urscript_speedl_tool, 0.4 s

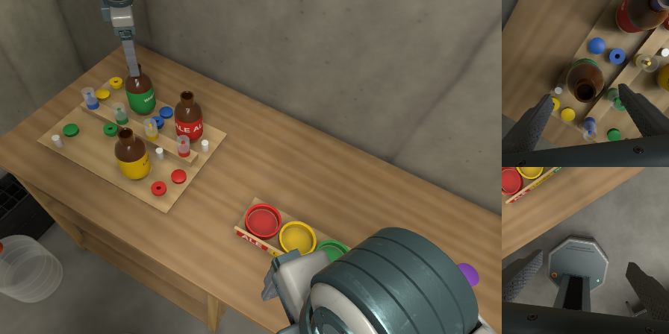R 100 459 41, 0 100 0, 37 0 -93, 128. L -258 645 758, 0 100 0, 27 0 -96, 100. Base. Camera 848, 9 83 55, 99 -10 0

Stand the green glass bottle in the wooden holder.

speedl(in_tool([0.000, 0.000, 0.000, 0.00, 0.00, 0.00]), a=5) # right
rq_move(0) # right
speedl(in_tool([0.000, -0.001, 0.139, 0.00, 0.00, 0.00]), a=5) # left
rq_move(56) # left
set_base([0.000, 0.000, 0.000])
